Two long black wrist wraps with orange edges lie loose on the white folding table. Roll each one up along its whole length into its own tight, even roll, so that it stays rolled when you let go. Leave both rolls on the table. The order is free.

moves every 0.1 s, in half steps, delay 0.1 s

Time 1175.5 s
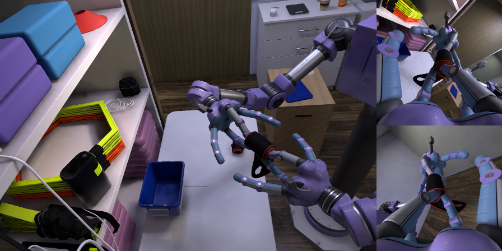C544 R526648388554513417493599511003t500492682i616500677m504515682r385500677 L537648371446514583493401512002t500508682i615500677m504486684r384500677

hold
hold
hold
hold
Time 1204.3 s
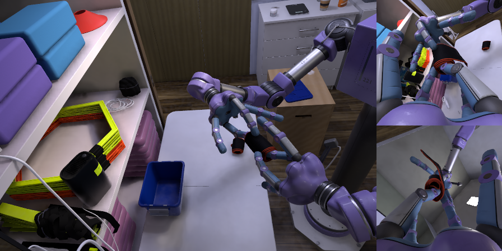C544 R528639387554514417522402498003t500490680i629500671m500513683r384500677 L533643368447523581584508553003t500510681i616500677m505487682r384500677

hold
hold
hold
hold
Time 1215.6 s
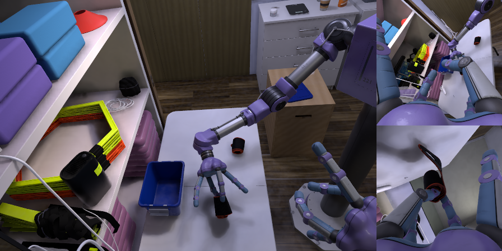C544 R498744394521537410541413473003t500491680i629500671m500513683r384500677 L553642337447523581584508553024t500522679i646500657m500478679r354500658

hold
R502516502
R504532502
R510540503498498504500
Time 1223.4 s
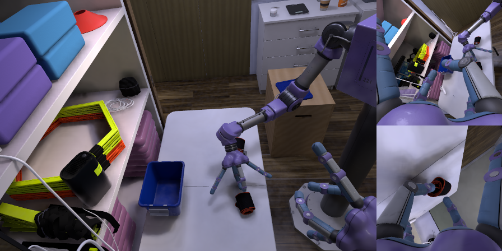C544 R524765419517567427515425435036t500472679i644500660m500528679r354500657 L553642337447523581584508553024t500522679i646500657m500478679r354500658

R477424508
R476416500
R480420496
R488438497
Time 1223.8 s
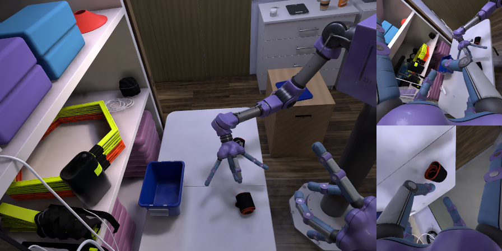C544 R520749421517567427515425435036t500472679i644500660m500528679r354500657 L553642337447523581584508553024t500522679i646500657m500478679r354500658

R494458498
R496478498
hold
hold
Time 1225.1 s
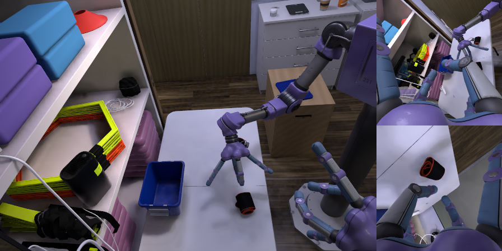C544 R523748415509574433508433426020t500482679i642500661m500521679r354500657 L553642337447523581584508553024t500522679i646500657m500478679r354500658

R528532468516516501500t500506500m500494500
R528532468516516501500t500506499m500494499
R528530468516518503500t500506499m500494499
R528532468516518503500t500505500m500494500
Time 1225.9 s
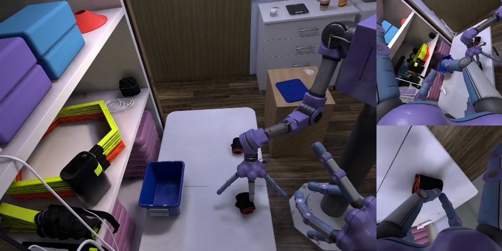C544 R533762403494586450489450414000t500493680i642500661m500510680r354500657 L553642337447523581584508553024t500522679i646500657m500478679r354500658

R486522499i499500501r507500506
R486510499t500506497i499500501m500492496
R482502499t500509496i497500502m500488494r506500505
R474496496t500510495i494500504m500486492r508500506
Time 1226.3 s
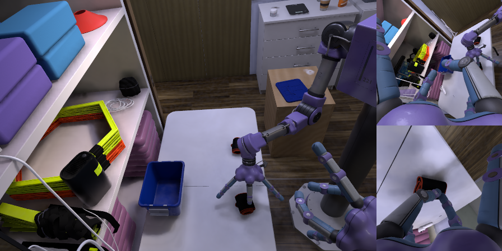C544 R531767402494586450489450414000t500494679i640500663m500510679r360500663 L553642337447523581584508553024t500522679i646500657m500478679r354500658

R467494495i493500505r508500506
R463492495i492500506r507500505
R461494495i492500505r507500505
R461498495i492500505
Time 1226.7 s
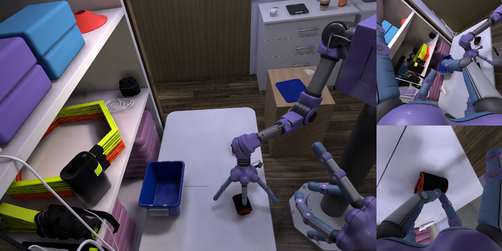C544 R524766401494586450489450414000t500495679i633500668m500509679r368500669 L553642337447523581584508553024t500522679i646500657m500478679r354500658

R463500495r503500502
R463502495i494500503r499500499
R463502495
R463504495i495500503r500500499
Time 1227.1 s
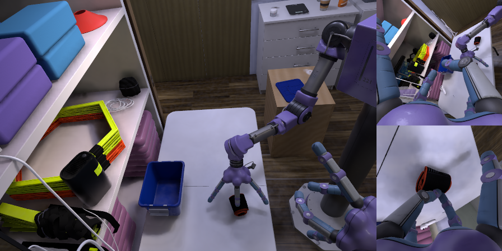C544 R516766400495586450489450414000t500495679i625500673m500509679r373500672 L553642337447523581584508553024t500522679i646500657m500478679r354500658

R465506495i495500502r503500502
R472506496r506500503
R478502498r506500503
R484494499i497500501r503500502
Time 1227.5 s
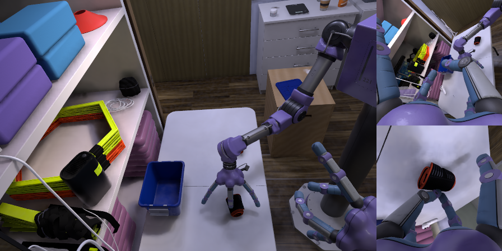C544 R509767399495586450489450414000t500495679i618500676m500509679r374500673 L553642337447523581584508553024t500522679i646500657m500478679r354500658

R488482499i498500501r504500502
R496470498
R504456500500502500500r501500500
R520450502500512500500r501500500
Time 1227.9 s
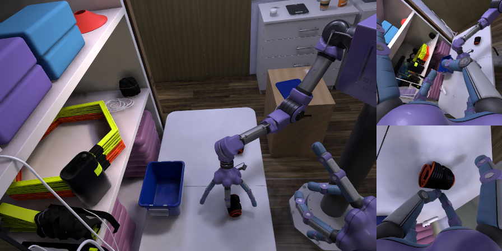C544 R506764399494586450489450414000t500495679i616500677m500509679r380500676 L553642337447523581584508553024t500522679i646500657m500478679r354500658

R537452505500522500500r502500501
R553466506502532500500t500507495m500488493r503500501
R557480506502536500500t500501498i501500500m500496497r503500501
R539492505500526500500i508500496r495500497
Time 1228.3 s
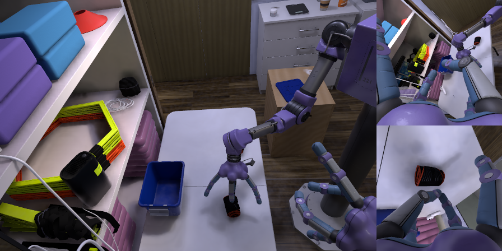C544 R513754400487587452477450417000t500495679i616500677m500509679r382500676 L553642337447523581584508553024t500522679i646500657m500478679r354500658

R514498503i511500494r490500495
Ri511500494r489500494
Ri508500495r492500495
Ri505500497r495500497
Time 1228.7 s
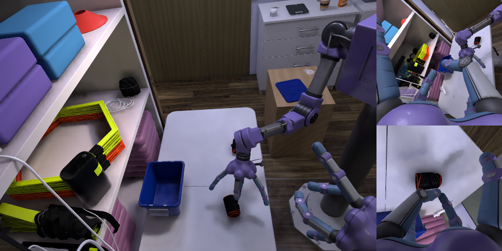C544 R518753401481586453467450420000t500493679i625500672m500509679r375500672 L553642337447523581584508553024t500522679i646500657m500478679r354500658

Ri503500498
Ri502500499r498500499
R503500512502500498500
R509498535504502498500m500496498
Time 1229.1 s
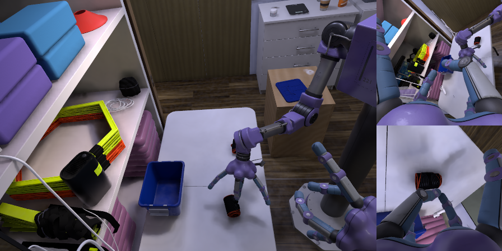C544 R518753401481587453468450420000t500493679i630500669m500509679r370500669 L553642337447523581584508553024t500522679i646500657m500478679r354500658

R517496567506504498500i501500500r499500499
R523492594508504495500t500502499
R527494612511506493500
R527496618511506493500
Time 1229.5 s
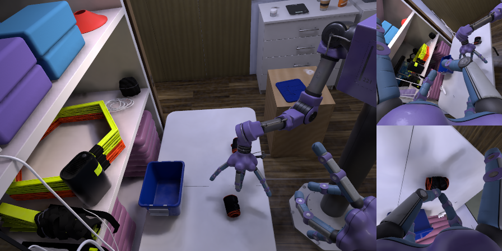C544 R521752414482589457465454419000t500493679i632500669m500510679r369500669 L553642337447523581584508553024t500522679i646500657m500478679r354500658

R527496618512506495500t500502498i501500499
R527498618511504493500
R527500618513504493500m500497498
R528502620513506493500i499500500m500497498
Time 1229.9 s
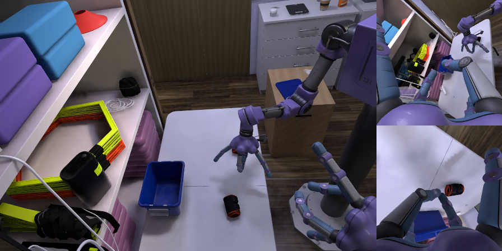C544 R527751439483592465459461417000t500493678i632500668m500509679r369500668 L553642337447523581584508553024t500522679i646500657m500478679r354500658

R527504614511506493500
R525508608509504493500t500502499
R522508599508504493500
R519506583
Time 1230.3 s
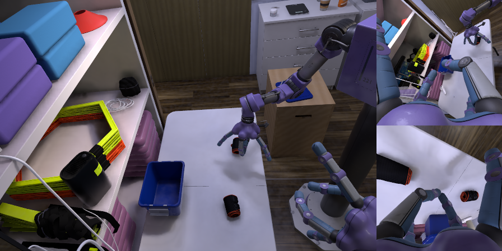C544 R533752463486595473455470416000t500493678i631500668m500509678r369500668 L553642337447523581584508553024t500522679i646500657m500478679r354500658

R515506565502500498500
R513506557
R513506557
R512504551
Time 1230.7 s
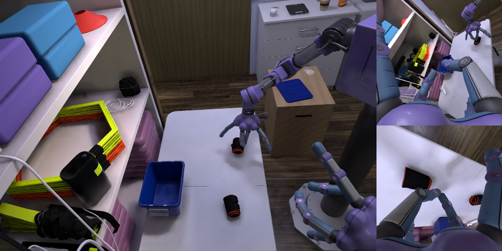C544 R537754478487596476453472416000t500493678i631500668m500509678r369500668 L553642337447523581584508553024t500522679i646500657m500478679r354500658

R509504543
R509504537
R506502526
hold
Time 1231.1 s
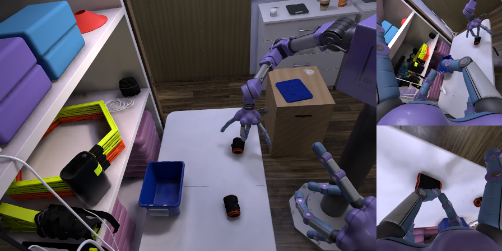C544 R539755488487596476453472416000t500493678i631500668m500509678r369500668 L553642337447523581584508553024t500522679i646500657m500478679r354500658

hold
hold
R496520500498500502500
R494538500494500504500
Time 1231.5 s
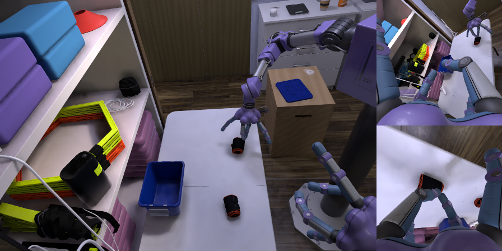C544 R539755489487596476453472416000t500493678i631500668m500509678r369500668 L553642337447523581584508553024t500522679i646500657m500478679r354500658

R490550503
R488550505
R488542501
R486530503
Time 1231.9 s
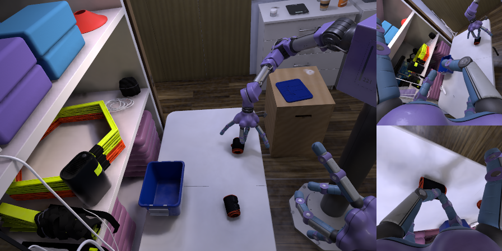C544 R537764490486595473454469417000t500493678i631500668m500509678r369500668 L553642337447523581584508553024t500522679i646500657m500478679r354500658

R484514503
R480500504t500505498i501500500m500495497r499500500
R472494506t500508496i498500502m500490494r502500502
R464494507t500509496i493500504m500488494r507500504
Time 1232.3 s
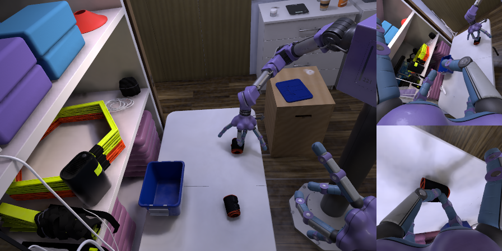C544 R534768490485595473454469417000t500493678i632500668m500509678r368500668 L553642337447523581584508553024t500522679i646500657m500478679r354500658

R461496509t500509496i492500505r508500505
R458496507i492500505r508500505
R461498509i492500504m500487493r509500504
R461502509t500509495i494500503r506500503
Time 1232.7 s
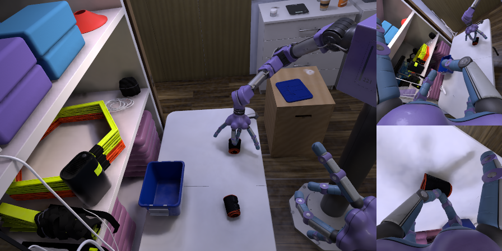C544 R526767492486595473454469417000t500495679i625500673m500509679r375500673 L553642337447523581584508553024t500522679i646500657m500478679r354500658

R460504507r505500502
R460504507i496500501r503500501
R468504507r503500501
R476502504r502500501
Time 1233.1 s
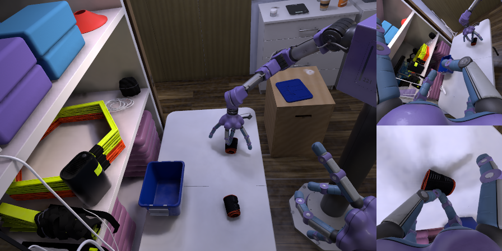C544 R517767494486595473454469417000t500495679i618500676m500509679r382500676 L553642337447523581584508553024t500522679i646500657m500478679r354500658

R486494503t500509495
R492482503
R496466502
R500450500i500500501
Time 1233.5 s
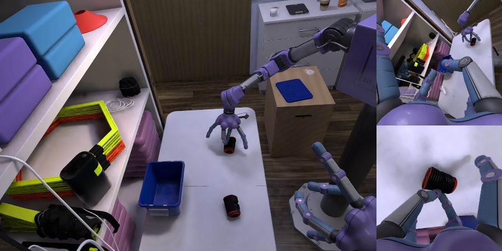C544 R514766494485595473454469417000t500495679i615500677m500509679r384500677 L553642337447523581584508553024t500522679i646500657m500478679r354500658

R510432497
R520420496
R524424496
R522440494t500505497i496500501m500490495r504500502
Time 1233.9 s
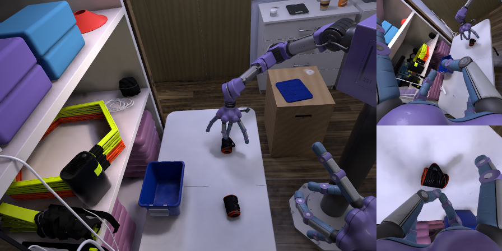C544 R516752494485595473454469417000t500495679i616500677m500509679r384500677 L553642337447523581584508553024t500522679i646500657m500478679r354500658

R514466497t500502498i503500498m500495497r497500499
R504488500t500501498i509500495r491500496
R500498500498500498500i513500494m500496497r488500494
Ri511500494r489500494
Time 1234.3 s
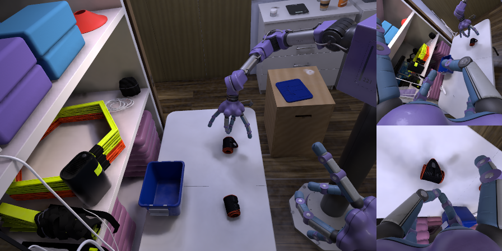C544 R519744494485595474454470417000t500493679i617500676m500509679r382500676 L553642337447523581584508553024t500522679i646500657m500478679r354500658

R500500500i508500496r492500495
Ri505500497
Rr497500498
Ri502500499r498500499
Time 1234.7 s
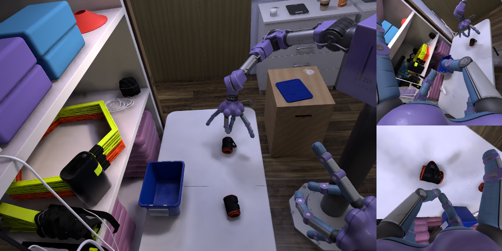C544 R519744493486595473454469417000t500493678i629500670m500509679r371500670 L553642337447523581584508553024t500522679i646500657m500478679r354500658

hold
hold
R484524501
R470548502
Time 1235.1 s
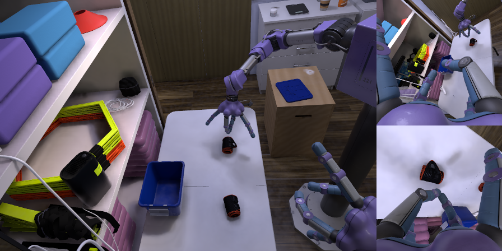C544 R519744493486595473454469417000t500493678i632500669m500509679r369500669 L553642337447523581584508553024t500522679i646500657m500478679r354500658

R482562499t500502499m500497498
R526564494
R554562492
R542558495
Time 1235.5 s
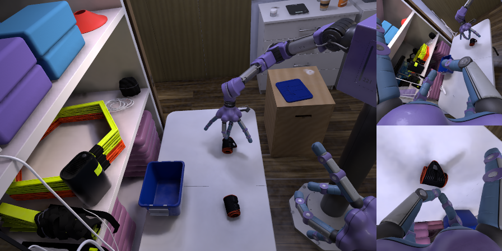C544 R517755493486595472454469417000t500493678i632500669m500509678r369500669 L553642337447523581584508553024t500522679i646500657m500478679r354500658

R514548499
R496538500
R488524501
R484510501
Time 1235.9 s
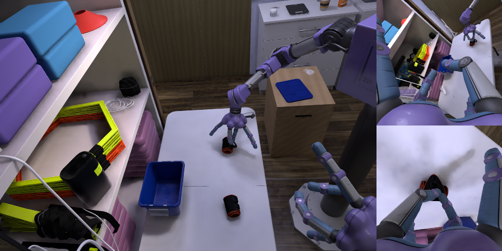C544 R522766493486595473454469417000t500493678i632500669m500509678r369500669 L553642337447523581584508553024t500522679i646500657m500478679r354500658

R478498504t500506497i501500499m500493496r499500499
R472494506t500509495i497500502m500488493r504500502
R466494505i494500504r507500504
R464496505t500509496i492500505m500488493r508500505
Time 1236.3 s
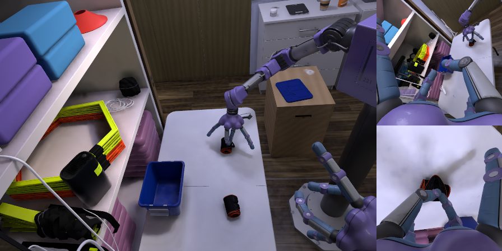C544 R517766493486595473454469417000t500494678i631500669m500509678r369500669 L553642337447523581584508553024t500522679i646500657m500478679r354500658

R464496505i493500504m500488493r509500505
R464498505r508500504
R464500505i496500502m500487493
R464502507t500509495i496500502m500486493r504500502
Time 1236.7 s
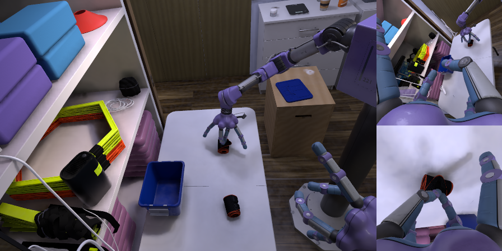C544 R510766494486595473454469417000t500495679i623500674m500510678r380500675 L553642337447523581584508553024t500522679i646500657m500478679r354500658

R464504507i496500502r503500501
R464506505i496500502
R468506505
R474506504i498500501
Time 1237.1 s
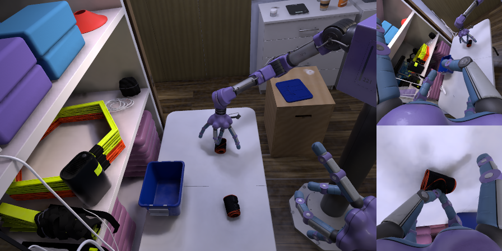C544 R503766495486595472454469417000t500495679i620500676m500509679r384500677 L553642337447523581584508553024t500522679i646500657m500478679r354500658

R482500501i498500500
R488490501
R496476500i499500500
R506460500
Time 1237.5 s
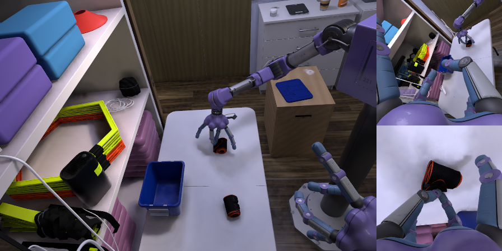C544 R498766496486595473454469417000t500495679i616500677m500509679r384500677 L553642337447523581584508553024t500522679i646500657m500478679r354500658

R520450496
R542444495
R558446493
R567458491
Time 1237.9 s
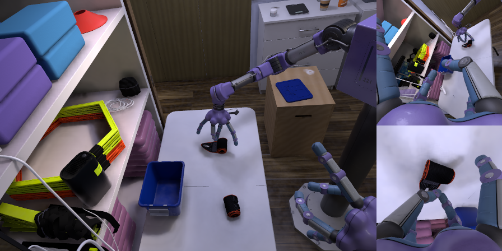C544 R502756496485595473454469417000t500495679i616500677m500509679r384500677 L553642337447523581584508553024t500522679i646500657m500478679r354500658

R559476489
R534490493t500507496i497500501m500488494r502500501
Rt500502498i501500500m500495497r499500500
Rt500501498i507500497m500496497r492500497
